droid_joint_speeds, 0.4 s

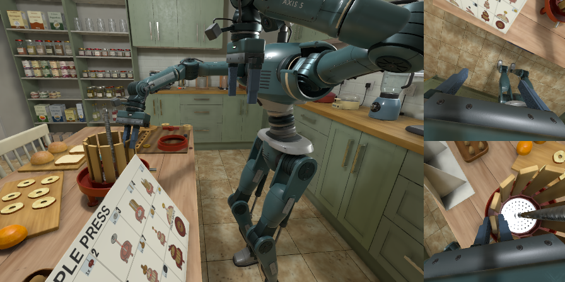R joints 90 3 -109 48 -68 50 161, 635 40 209, 24 39 -89, 85 -53 0, 18. L joints 126 73 -97 122 114 -107 52, 329 307 420, 0 0 -100, 0 -100 0, 110. Torso joints 464. Base. Camera 545 781 490, -27 -90 -35, -96 28 2

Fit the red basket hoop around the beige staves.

[0.07, 0.03, 0.00, 0.07, -0.01, 0.01, 0.05, 0.80, 0.00, 0.00, 0.00, 0.00, 0.00, 0.00, 0.00, 0.00, 0.000, 0.000, 0.000, 0.000]
